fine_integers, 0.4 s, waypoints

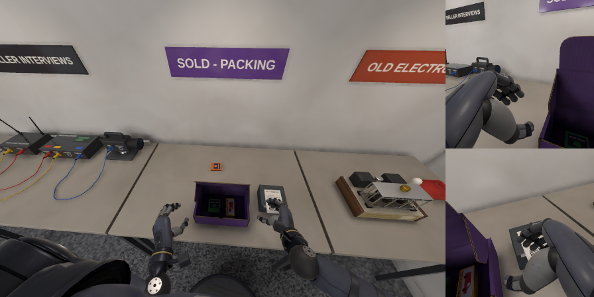R 423 -80 134, 37 61 -70, 90 -41 11, 61, tips 15 9 124, 21 85 125, 4 84 125, -12 84 122, -27 87 109. L 317 230 160, 78 -11 -61, -49 -73 -48, 45, tips 15 -17 124, 21 -76 125, 4 -76 125, -12 -77 122, -28 -78 110. Base. Camera 130 20 727, 70 18 -69, 25 -97 0
42340,-8029,13371,-21803,-14765,-9984,6055,1536,887,12423,2104,8475,12502,417,8410,12535,-1214,8433,12199,-2743,8711,10922,31684,22998,16039,-24314,10284,-12490,4456,1544,-1682,12399,2098,-7645,12527,410,-7632,12505,-1205,-7688,12160,-2763,-7833,10970,0,0,0

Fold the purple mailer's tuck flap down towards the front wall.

45384,-9828,13871,-19588,-17458,-7639,6067,1545,902,12426,2108,8430,12555,422,8466,12479,-1222,8467,12199,-2715,8727,10925,31933,22030,21039,-21123,11682,-11303,4463,1540,-1691,12400,2095,-7722,12478,414,-7660,12510,-1202,-7728,12162,-2758,-7853,10968,-8,0,-11
